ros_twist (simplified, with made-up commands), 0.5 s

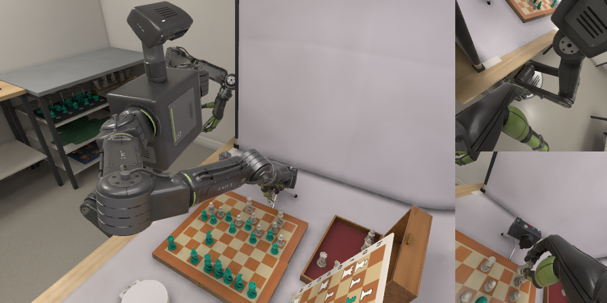R 419 -90 885, 5 14 -99, 27 95 15, 11, tips 15 33 124, 24 59 126, 7 60 125, -10 42 58, -22 41 53. L -15 347 855, -85 -20 -48, -49 63 60, 96, tips 15 12 123, 21 -106 124, 4 -106 125, -13 -107 122, -28 -104 102. Base. Camera 527 -740 1453, -30 78 -55, 94 35 -1

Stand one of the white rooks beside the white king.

right_twist: {linear: {x: -0.006, y: 0.002, z: -0.078}, angular: {x: 0.01, y: 0.01, z: 0.03}}
right_gripper: {position: 0.000}
right_thumb: {thumb_x: 0.000, thumb_y: 0.000, thumb_z: 0.000}
right_index: {index_x: 0.000, index_y: 0.000, index_z: 0.000}
right_middle: {middle_x: 0.000, middle_y: 0.000, middle_z: 0.000}
right_ring: {ring_x: 0.000, ring_y: 0.000, ring_z: 0.000}
right_little: {little_x: 0.000, little_y: 0.000, little_z: 0.000}
left_twist: {linear: {x: 0.000, y: 0.000, z: 0.000}, angular: {x: 0.00, y: 0.00, z: 0.00}}
left_gripper: {position: 0.096}
left_thumb: {thumb_x: 0.000, thumb_y: 0.000, thumb_z: 0.000}
left_index: {index_x: 0.000, index_y: 0.000, index_z: 0.000}
left_middle: {middle_x: 0.000, middle_y: 0.000, middle_z: 0.000}
left_ring: {ring_x: 0.000, ring_y: 0.000, ring_z: 0.000}
left_little: {little_x: 0.000, little_y: 0.000, little_z: 0.000}
cmd_vel: {linear: {x: 0.000, y: 0.000}, angular: {z: 0.000}}
